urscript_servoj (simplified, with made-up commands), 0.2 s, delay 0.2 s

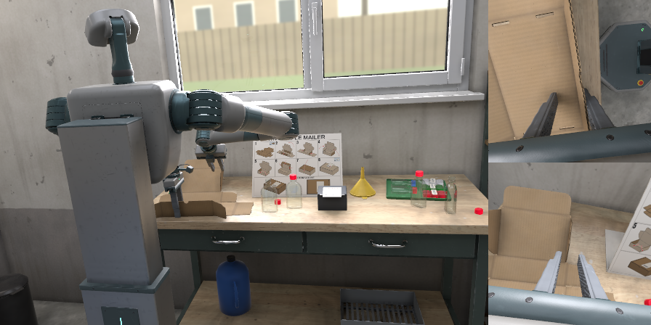R joints 71 31 -95 119 25 -84 90, 647 -90 162, 69 4 -73, 6 -100 -1, 33. L joints 66 25 -100 110 62 -77 3, 474 52 15, 1 -5 -100, -100 -6 0, 49. Torso joints 880. Base. Camera -1142 -631 690, 94 22 -26, 21 -98 -8
right: servoj([1.2436, 0.5487, -1.6515, 2.0786, 0.4390, -1.4591, 1.5794])
right: rq_move(189)
left: servoj([1.1561, 0.4376, -1.7369, 1.9181, 1.0842, -1.3466, 0.0444])
left: rq_move(157)
set_torso([0.880])
set_base([0.000, 0.000, 0.0000])

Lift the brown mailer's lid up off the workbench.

right: servoj([1.2845, 0.7078, -1.5726, 2.1738, 0.9263, -1.3788, 1.4461])
right: rq_move(235)
left: servoj([1.1432, 0.4385, -1.7376, 1.8921, 1.1087, -1.3267, 0.0154])
left: rq_move(158)
set_torso([0.879])
set_base([0.000, 0.000, 0.0002])
